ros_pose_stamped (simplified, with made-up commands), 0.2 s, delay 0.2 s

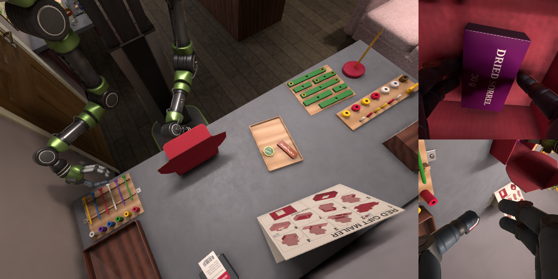R 419 -405 971, 47 75 -46, -36 64 68, 24, tips 0 -21 145, 12 20 146, -12 20 147. L 445 19 804, 18 0 -98, 0 100 0, 66, tips 0 42 145, 12 -41 147, -12 -41 147. Base. Camera 887 -32 1813, -41 11 -91, 50 86 -11
right_pose: {position: {x: 0.4195, y: -0.4050, z: 0.9713}, orientation: {x: -0.059, y: 0.853, z: 0.418, w: 0.306}}
right_gripper: {position: 0.0239}
right_thumb: {thumb_x: 0.0000, thumb_y: -0.0211, thumb_z: 0.1455}
right_index: {index_x: 0.0115, index_y: 0.0199, index_z: 0.1465}
right_middle: {middle_x: -0.0115, middle_y: 0.0199, middle_z: 0.1468}
left_pose: {position: {x: 0.4448, y: 0.0188, z: 0.8041}, orientation: {x: 0.000, y: 0.996, z: 0.001, w: 0.089}}
left_gripper: {position: 0.0663}
left_thumb: {thumb_x: 0.0000, thumb_y: 0.0423, thumb_z: 0.1453}
left_index: {index_x: 0.0115, index_y: -0.0410, index_z: 0.1468}
left_middle: {middle_x: -0.0115, middle_y: -0.0412, middle_z: 0.1468}
base: {forward: 0.0000, left: 0.0000, turn_left: 0.000}

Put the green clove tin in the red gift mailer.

right_pose: {position: {x: 0.4194, y: -0.4050, z: 0.9713}, orientation: {x: -0.060, y: 0.853, z: 0.418, w: 0.307}}
right_gripper: {position: 0.0241}
right_thumb: {thumb_x: 0.0000, thumb_y: -0.0215, thumb_z: 0.1454}
right_index: {index_x: 0.0115, index_y: 0.0199, index_z: 0.1472}
right_middle: {middle_x: -0.0115, middle_y: 0.0200, middle_z: 0.1468}
left_pose: {position: {x: 0.4431, y: 0.0263, z: 0.8805}, orientation: {x: 0.030, y: 0.992, z: -0.021, w: 0.121}}
left_gripper: {position: 0.0666}
left_thumb: {thumb_x: 0.0000, thumb_y: 0.0428, thumb_z: 0.1453}
left_index: {index_x: 0.0115, index_y: -0.0419, index_z: 0.1468}
base: {forward: -0.0001, left: 0.0001, turn_left: 0.000}
